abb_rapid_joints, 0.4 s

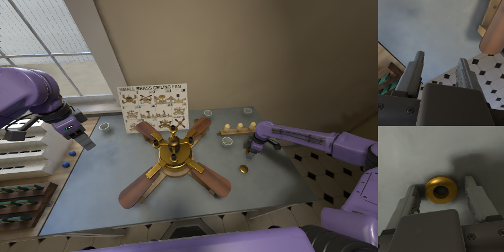R joints 108 65 42 96 -66 -68 -16, 480 -401 13, 0 0 -100, 87 -49 0, 67. L joints 135 75 66 117 -25 -129 43, 411 328 310, 0 0 -100, -70 -72 0, 49. Torso joints 757. Base. Camera 129 -7 671, 66 -6 -75, -9 -100 0
T_ROB_R: MoveAbsJ [108.2,64.7,41.9,95.6,-65.7,-68.2,-16.2], vmax, fine, tool0;
T_ROB_R: g_MoveTo 66.9;
T_ROB_L: MoveAbsJ [135.4,75.4,65.8,116.8,-24.9,-129.2,43.2], vmax, fine, tool0;
T_ROB_L: g_MoveTo 48.5;
Set_torso [757.3];
Set_base [0.0,0.0,0.0];

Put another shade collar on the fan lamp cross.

T_ROB_R: MoveAbsJ [108.0,64.8,42.2,95.7,-65.7,-68.4,-16.0], vmax, fine, tool0;
T_ROB_R: g_MoveTo 34.7;
Set_base [0.2,0.0,0.0];
